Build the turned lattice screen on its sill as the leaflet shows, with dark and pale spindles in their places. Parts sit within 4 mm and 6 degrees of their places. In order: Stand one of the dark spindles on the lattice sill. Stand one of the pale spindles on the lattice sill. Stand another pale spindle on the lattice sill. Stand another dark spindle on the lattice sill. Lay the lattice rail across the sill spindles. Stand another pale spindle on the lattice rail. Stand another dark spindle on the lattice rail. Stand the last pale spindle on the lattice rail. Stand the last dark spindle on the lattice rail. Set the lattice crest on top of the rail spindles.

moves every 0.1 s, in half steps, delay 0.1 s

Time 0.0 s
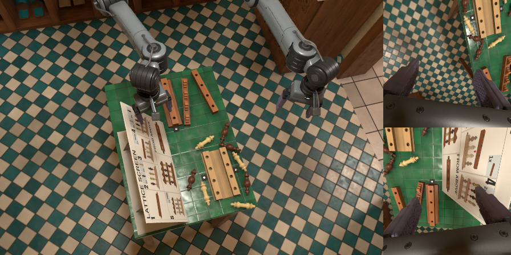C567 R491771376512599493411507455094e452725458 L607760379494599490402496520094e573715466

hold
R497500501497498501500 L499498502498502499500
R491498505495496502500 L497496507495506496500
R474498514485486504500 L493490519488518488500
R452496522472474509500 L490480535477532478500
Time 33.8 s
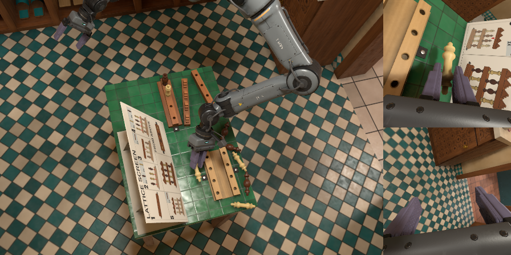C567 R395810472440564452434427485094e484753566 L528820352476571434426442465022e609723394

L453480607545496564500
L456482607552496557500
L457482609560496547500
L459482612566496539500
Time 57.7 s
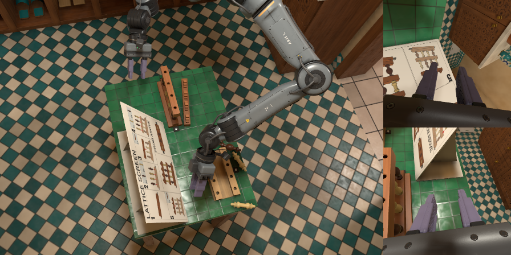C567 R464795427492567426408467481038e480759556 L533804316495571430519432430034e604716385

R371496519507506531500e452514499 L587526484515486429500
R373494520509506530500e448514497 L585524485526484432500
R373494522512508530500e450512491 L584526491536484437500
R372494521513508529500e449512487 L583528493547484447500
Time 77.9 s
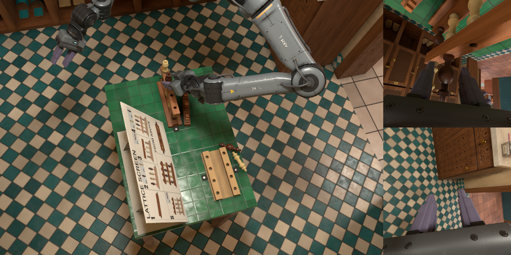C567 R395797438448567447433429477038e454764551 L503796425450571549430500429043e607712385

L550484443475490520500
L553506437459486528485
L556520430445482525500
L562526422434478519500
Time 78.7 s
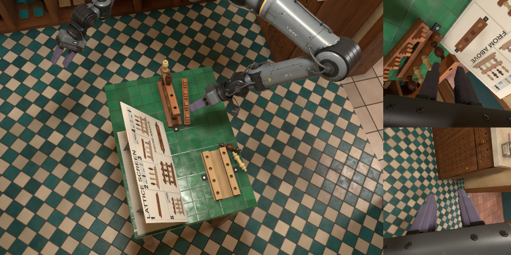C567 R395797438448567447433430477038e454764551 L530801394433571479449435443028e613691385

L583532425441476459500
L584534427448476450500
L583532429460476443500
L586530430470476436500
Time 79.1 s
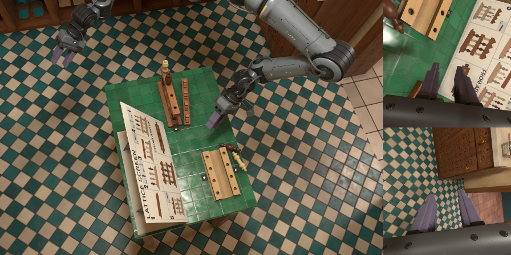C567 R395797438448567447433430477038e454764551 L548807377463571440435434462028e616704392

L588530434481478432500
L587532439493478429500
L578532444506478433500
L569528452513478440500
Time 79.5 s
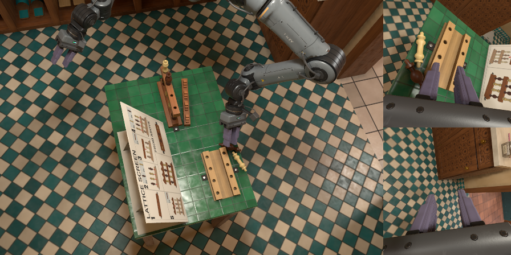C567 R395797438448567447433429477038e454764551 L567813363511571430416469456028e615713395

L555526464515484456500
L537526477513488471500
L523524491507494484500
L506522499504498495500
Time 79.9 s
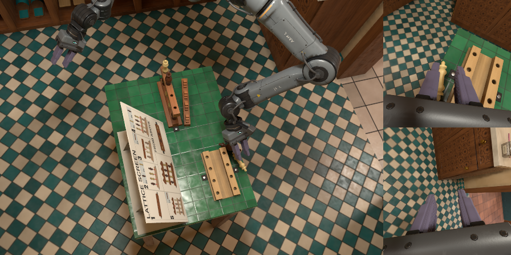C567 R395797438448567447433430477038e454764551 L578819355539569439416499445028e615717398

L500514500
hold
hold
L498500501
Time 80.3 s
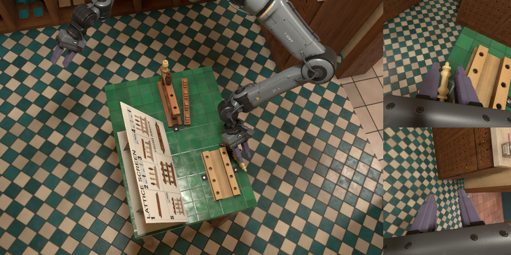C567 R395797438448567447433429477038e454764551 L578822355540569440416501445028e615718399

L498502501
L500510500
L499520498
L497532499
L499542498501502502500
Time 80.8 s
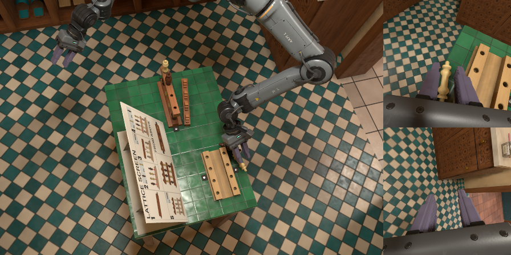C567 R395797438448567447433429477038e454764551 L578825355540569440416501445028e614722400

L499542498
L500536500
L500526500
L500516500
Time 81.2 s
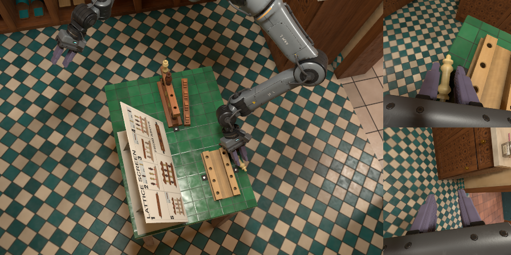C567 R395797438448567447433429477038e454764551 L578833355539570440416500446028e611727402

hold
L500502500
L500500500500500500472
hold
hold
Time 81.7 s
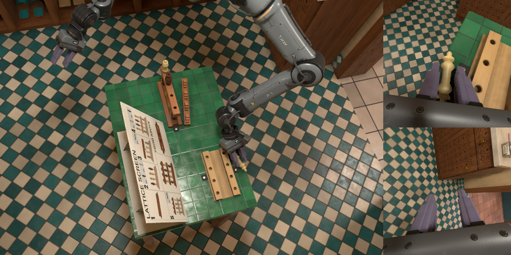C567 R395797438448567447433429477038e454764551 L578835355539570440416500446028e611728402

hold
hold
hold
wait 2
L500490500
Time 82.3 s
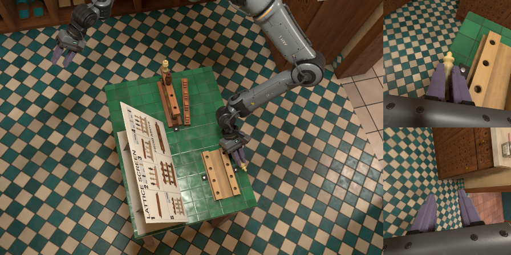C567 R395797438448567447433429477038e454764551 L578835355539570440416500446013e611728402

L498474501498500501500e510484496
L492454503494500506500
L482442509491502515500
L462448519487504532500
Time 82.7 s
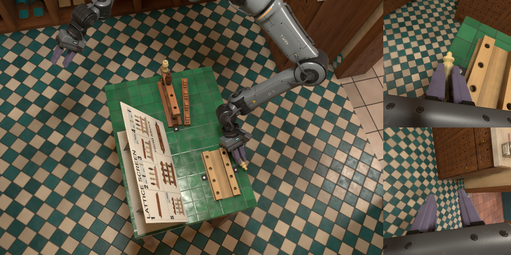C567 R395797438448567447433429477038e454764551 L576827356536570438416495446013e613721399

L442460529483504548500
L431462536483504560500
L423460539490504567500
L420460542499506571500
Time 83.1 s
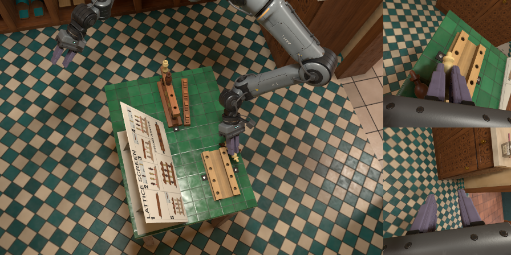C567 R395797438448567447433429477038e454764551 L563818363506571430424458451013e615716397

L419462543509506572500
L417462549522506569500
L417462552533506564500
L419462552541506559500
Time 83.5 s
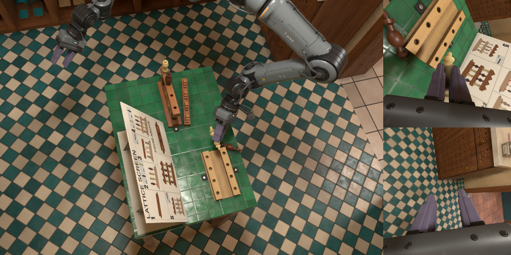C567 R395797438448567447433429477038e454764551 L545809373466571438452430447013e616704392

L422460553550508554500
L423460555556508545500
L424462556563506536500
L426462560568506526500
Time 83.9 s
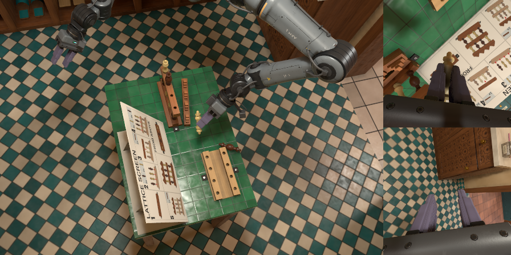C567 R395797438448567447433429477038e454764551 L528800385437571467475442423013e613691385

L430462558570506518500
L438466552567506506500
L447472547560506498500
L464490534542504495500
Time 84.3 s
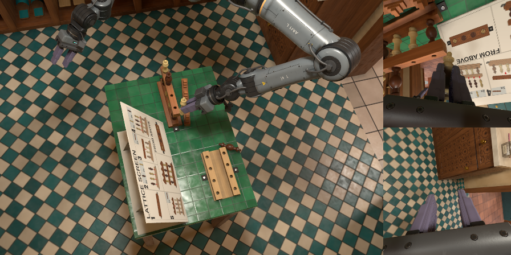C567 R395797438448567447433429477038e454764551 L513792397429570506476484404013e611686382

L481508519523502495500
L493514507511502498500
L498512501
hold
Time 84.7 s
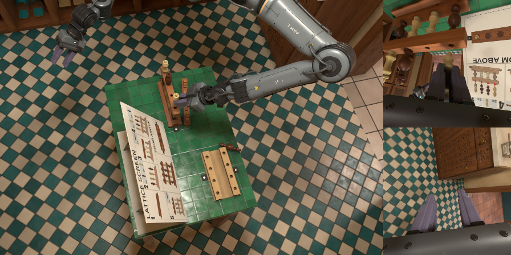C567 R395797438448567447433429477038e454764551 L509793401431570518474500403013e611691383

L499502498
hold
hold
L502504499
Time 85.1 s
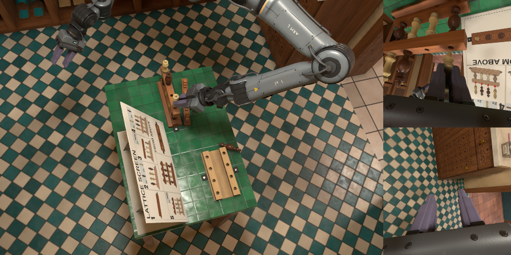C567 R395797438448567447433429477038e454764551 L509794401431570518474500403013e611691383

L502508499499500498500
L500512500
L499512498
L500512500
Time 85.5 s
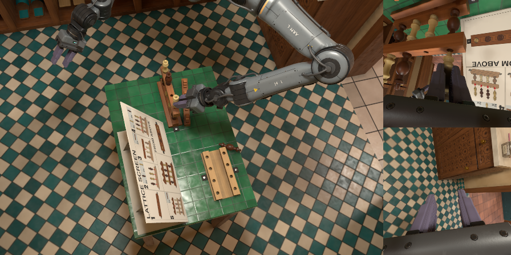C567 R395797438448567447433429477038e454764551 L509796400432571518474500403013e611694384

L500512500
L500514500
L500514500
hold
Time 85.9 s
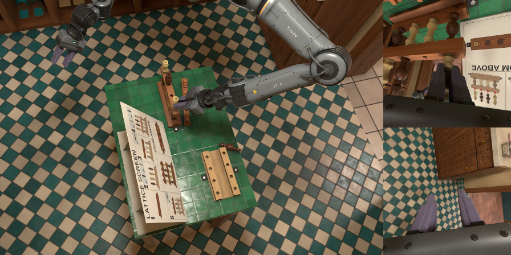C567 R395797438448567447433429477038e454764551 L509799400432571518474500403013e612697385

hold
hold
L500500500500500500520
hold
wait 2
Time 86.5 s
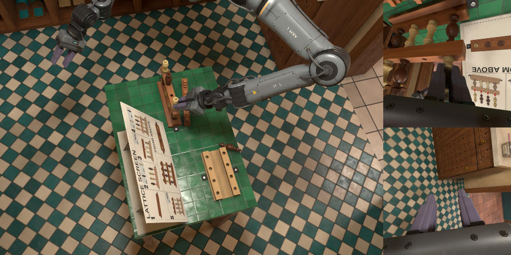C567 R395797438448567447433429477038e454764551 L509799400431571518474500403013e612697385

hold
hold
hold
hold
L510492496
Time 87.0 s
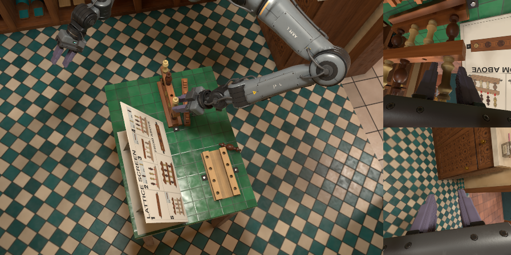C567 R395797438448567447433429477038e454764551 L509799400431571518474500403033e612697385

L520482495
L536470490496504500500
L547464485489512502500
L549480481478524506500
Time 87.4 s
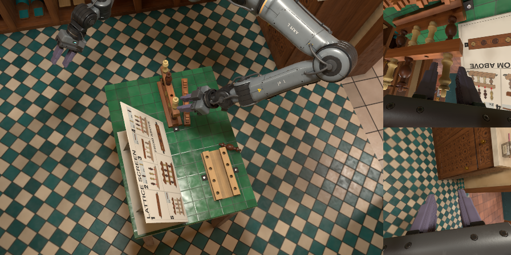C567 R395797438448567447433429477038e454764551 L517793398432571518470496405033e610683381

L545500482466536509500
L541514482457546510500
L541520479452552513500
L543522478452552513500
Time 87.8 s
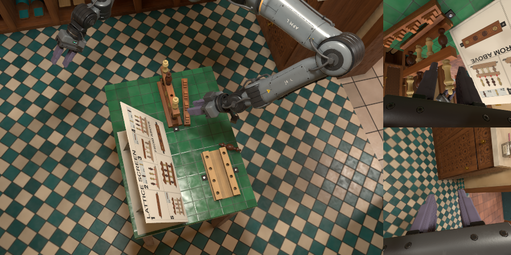C567 R395797438448567447433429477038e454764551 L526795393432571519443465426033e608677380

L543522478451552512500
L541520479449552513500
L541520479452552513500
L543522478452554513500
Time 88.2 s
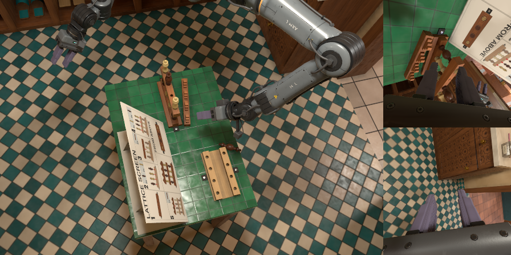C567 R395797438448567447433429477038e454764551 L536800389432571519427438472033e608677380

L543522478452554513500
L541522479452552513500
L541520479450552514500
L543520478449552513500
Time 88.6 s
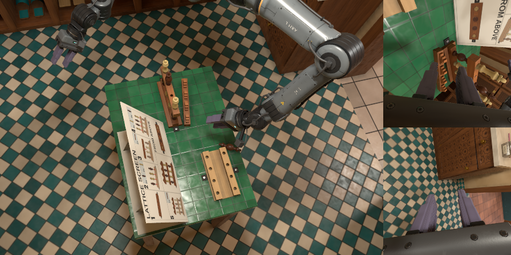C567 R395797438448567447433429477038e454764551 L545804384433571520434430527033e608679380

L543522478451552512500
L541522479452554513500
L541520479452554513500
L542520476452554513500
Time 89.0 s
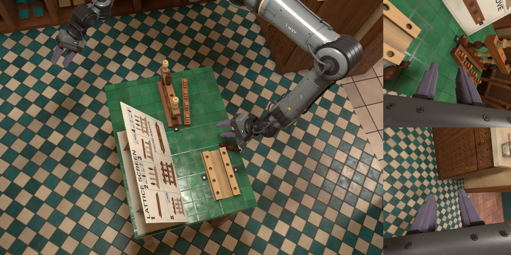C567 R395797438448567447433429477038e454764551 L555809379434572520461444573033e609682381

L542522476452554513500
L541522479453552515500
L541520479453552515500
L540520480454550512500
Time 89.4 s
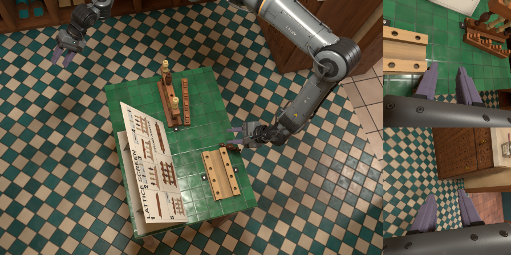C567 R395797438448567447433430477038e454764551 L564814374434572521502474597033e611687382

L535520481458546512500
L528524488470536509500
L518526491482522504500
L508522495489510502500
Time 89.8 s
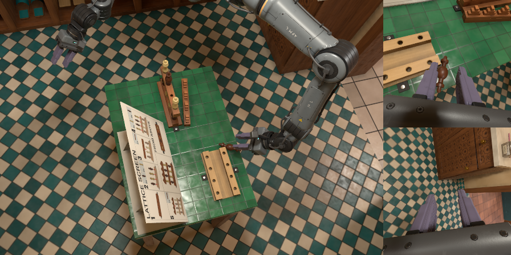C567 R395797438448567447433430477038e454764551 L571819371435573521529499596033e613692385

L503518498
L502512499
L500504500
hold
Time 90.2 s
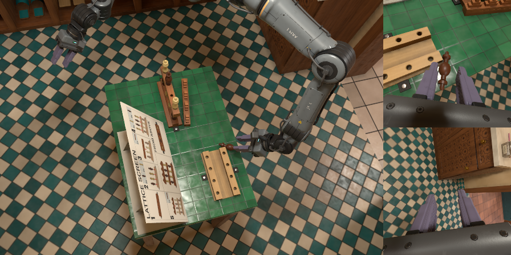C567 R395797438448567447433429477038e454764551 L571822371435573521531500595033e614695386

hold
L502510499
L503522498
L503536498
L503542498
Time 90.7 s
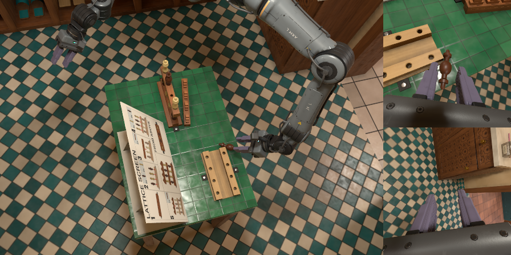C567 R395797438448567447433429477038e454764551 L572825370435573521530500595033e614701389

L502540499500502500500
L502534499
L502524499500500500500
L502516499
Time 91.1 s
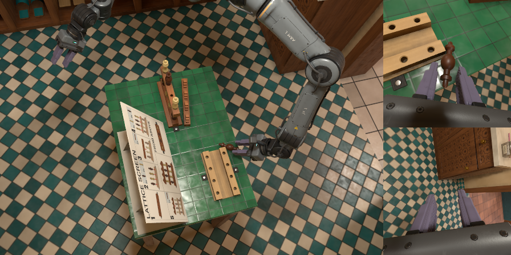C567 R395797438448567447433429477038e454764551 L572833370435573521531500595033e613710391

hold
hold
L501500502
L501500502500500500467
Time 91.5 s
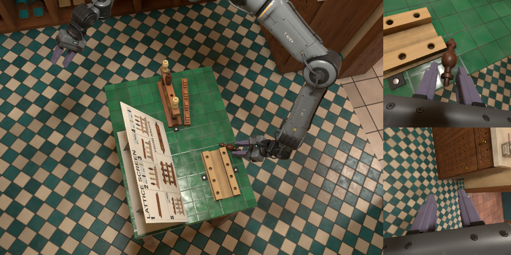C567 R395797438448567447433429477038e454764551 L572835370435573521531500595033e613711391

hold
hold
hold
hold
hold
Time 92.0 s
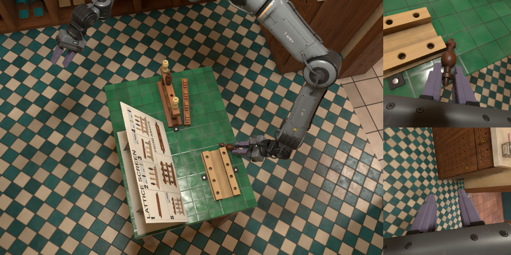C567 R395797438448567447433429477038e454764551 L572835370434573521531500595019e613711391

hold
hold
L498488501
L498470501502500499500
L497440507505496497500
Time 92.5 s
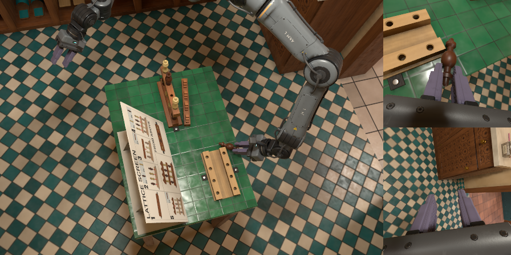C567 R395797438448567447433429477038e454764551 L572832370435573521531500595019e614707390

L491418520513490494500
L478422544528478492500
L466436566543466485500
L461446581550460478500
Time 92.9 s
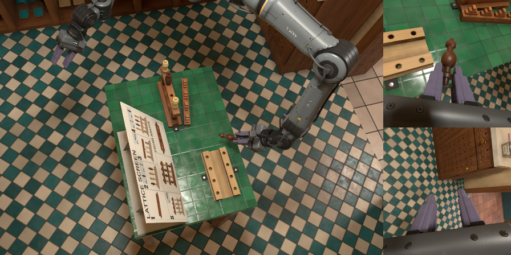C567 R395797438448567447433429477038e454764551 L568815379437573526514478597019e611686382

L457452583555456475500
L454454581556454472500e472452477
L450454576554454469500
L445452567552454466500
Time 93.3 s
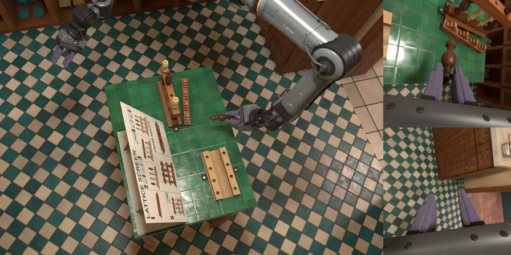C567 R395797438448567447433429477038e454764551 L557805397443574535474443578019e604675377

L443452559551454464500
L438454552550454462500
L433454544548452461500
L428452535546452460500
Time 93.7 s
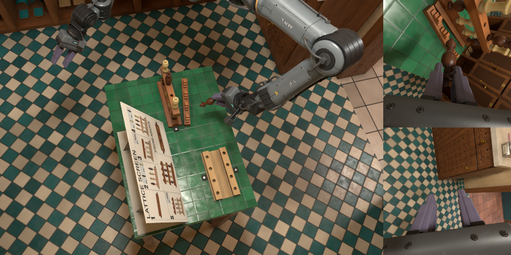C567 R395797438448567447433429477038e454764551 L543794409450575544434434536019e601668376

L425452528544454456500
L420454519543454455500e501512497
L419456513539454457500
L440468506527466467500
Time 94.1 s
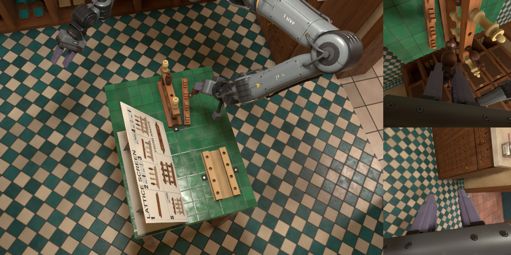C567 R395797438448567447433429477038e454764551 L526784414458575551410457490019e602671376

L463482502515480479500
L473488502510486486500e530564519
L475488501509486488500e549610540
L477488498509486488500e544640555
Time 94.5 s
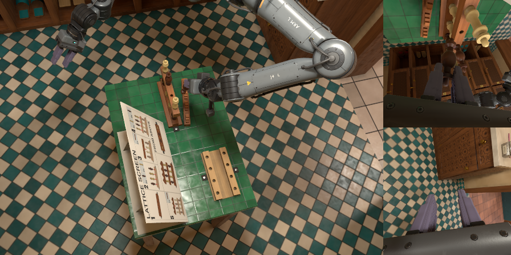C567 R395797438448567447433429477038e454764551 L519780414461575553408471474019e609687381

L478488499510488486500e520634547
L475488501509488485500e493594519
L465492501512482481500
L456500497515478474500
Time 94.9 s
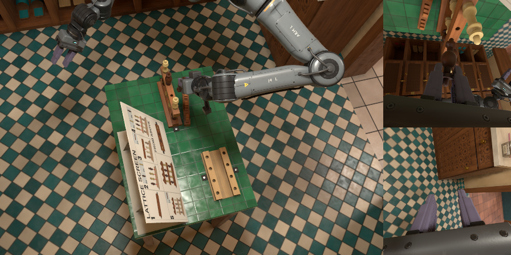C567 R395797438448567447433429477038e454765551 L513778414464575555409485461019e609710387

L453510501515478474500
L468528501510486482500e456550490
L486540500506492491500e476516491
L496532498e492502495
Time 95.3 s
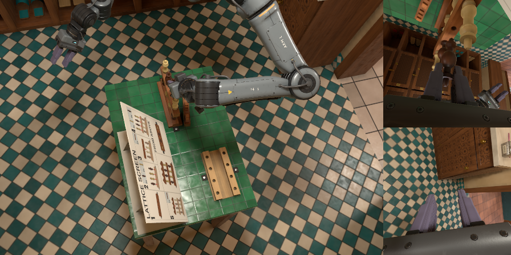C567 R395797438448567447433429477038e454764551 L505783414468575557413501450019e599723385

L499518498e500494496
hold
hold
L501500502
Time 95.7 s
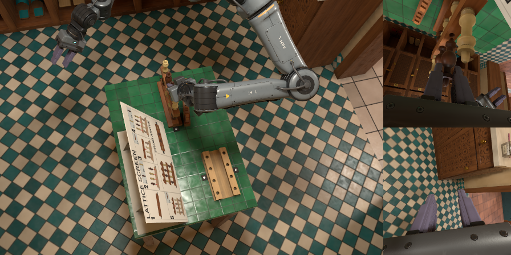C567 R395797438448567447433429477038e454764551 L505786414467575557414501450019e599722384

hold
hold
L500504500
L500508500499502498500e497498495
L500510500e495494492
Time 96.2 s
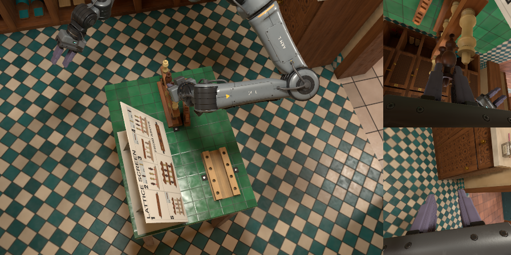C567 R395797438448567447433429477038e454764551 L505787414468576557413501450019e599722384

L499512498e497496495
L499514498e499500498
L500514500
L500512500
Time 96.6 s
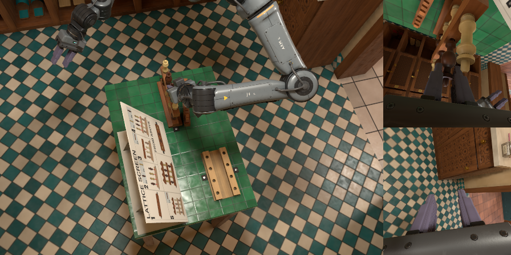C567 R395797438448567447433429477038e454764551 L505789414468576557413501450019e598722383

L500512500
L500508500
hold
hold
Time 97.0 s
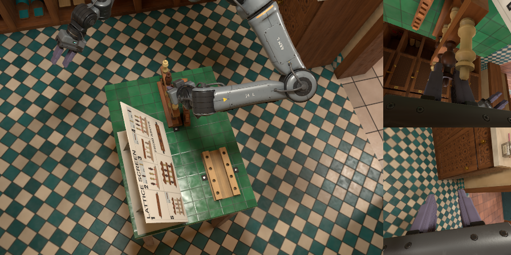C567 R395797438448567447433429477038e454764551 L505791414468576557413501450019e598723383

L500500500500500500520
hold
hold
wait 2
L500500500
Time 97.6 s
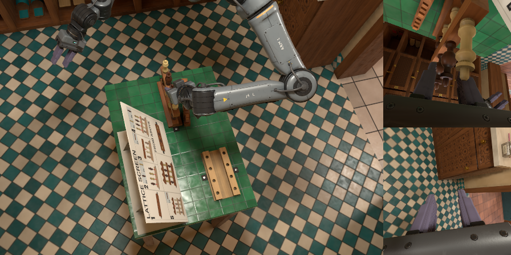C567 R395797438448567447433429477038e454764551 L505791414468576557413501450039e598723383

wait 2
R500488500 L505490492
R500470500 L509476480
R501442497e484500493 L509456457500492500500
R501420497501500502500e471502487 L503442437501482502500
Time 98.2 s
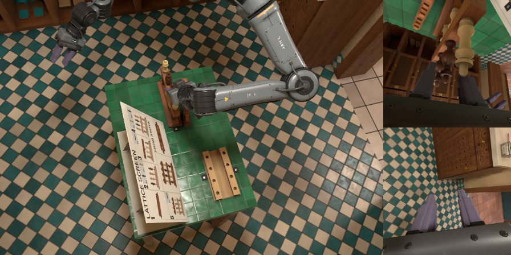C567 R395792438448567447433430477038e453764550 L506787411468576557414501450039e600718382

R506424494505494504500e462504481 L485442420502464503500
R513444490510486508500 L464446407505448504500
R524468478518472517500 L452448400506440506500
R536488463526458526500 L449448391504434507500
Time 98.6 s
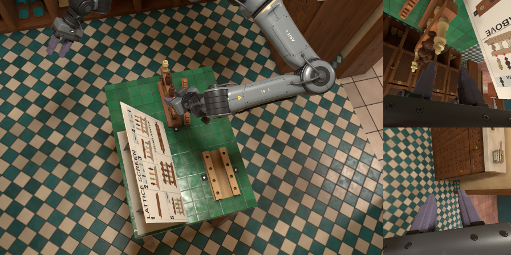C567 R398778436449567446439428468038e443765545 L501775392450574545434501425039e606705381

R546500457530450533500 L449448388503432508500
R551502454532446537500 L450448385503432508500
R553500456533442538500 L450448385503432508500
R551498454533442538500 L452448384500432507500
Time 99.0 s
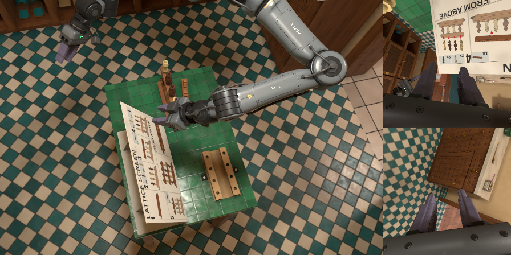C567 R408777427453567442478428434038e427762536 L490763367430570516479501402039e608699381

R554502457533442538500 L454448387498434508500
R554500457531442539504 L459452392498436508500
R556500461530442540500e446474439 L468466414499450506500
R557498462528442541500e453474442 L478484441498466504500
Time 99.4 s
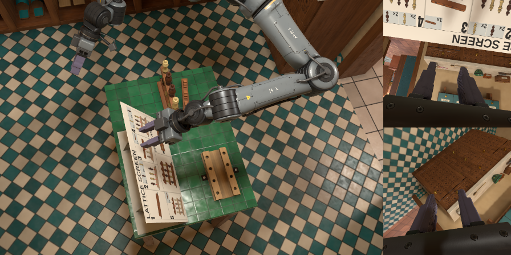C567 R420777417459568440532449420038e415757522 L481752343427565480527501404039e602710379

R556500465527442540500e464474449 L488506470498480501500
R559500466527442540500 L496522490
R558500471525440541500 L500516500
R559498473525440541500 L500506500
